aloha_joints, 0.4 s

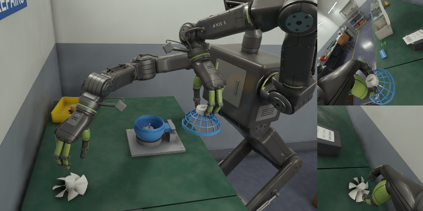R joints 86 0 -77 44 68 -55 13, 683 59 899, 9 4 -100, 84 53 9, 44, tips 15 17 125, 23 77 126, 6 76 126, -10 40 66, -22 39 59. L joints 150 16 -121 115 135 -102 167, 312 139 1039, 0 0 -100, 11 -99 0, 33, tips 15 -23 124, 24 -71 125, 5 -71 125, -10 -43 56, -22 -42 51. Torso joints 318. Camera 755 671 1381, -43 -78 -45, -89 45 6
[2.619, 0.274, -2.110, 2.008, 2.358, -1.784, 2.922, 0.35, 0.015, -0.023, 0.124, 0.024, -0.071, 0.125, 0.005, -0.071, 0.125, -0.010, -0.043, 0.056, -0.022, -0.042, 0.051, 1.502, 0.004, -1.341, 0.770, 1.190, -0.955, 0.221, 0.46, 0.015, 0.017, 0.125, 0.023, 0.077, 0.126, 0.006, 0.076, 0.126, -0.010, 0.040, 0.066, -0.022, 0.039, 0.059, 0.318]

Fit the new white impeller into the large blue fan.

[2.619, 0.274, -2.110, 2.009, 2.358, -1.783, 2.922, 0.19, 0.017, -0.049, 0.117, 0.022, -0.058, 0.122, 0.005, -0.059, 0.121, -0.010, -0.042, 0.056, -0.022, -0.042, 0.051, 1.491, -0.144, -1.376, 0.436, 1.368, -0.829, -0.079, 0.46, 0.015, 0.017, 0.125, 0.023, 0.077, 0.126, 0.006, 0.076, 0.126, -0.010, 0.040, 0.067, -0.021, 0.039, 0.058, 0.318]
